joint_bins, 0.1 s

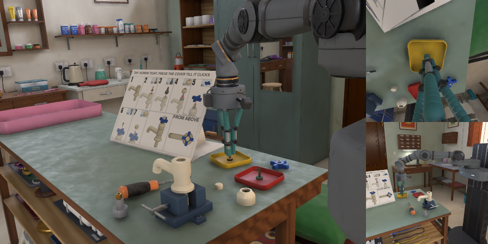R joints 15 13 81 34 -22 77 -78, 666 -277 34, -1 0 -100, 48 -88 -1, 4. Torso joints 810. Base. Camera 24 435 365, 75 -62 -24, -65 -76 -6

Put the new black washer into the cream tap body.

128 128 126 129 128 129 128 0 128 128 128 128
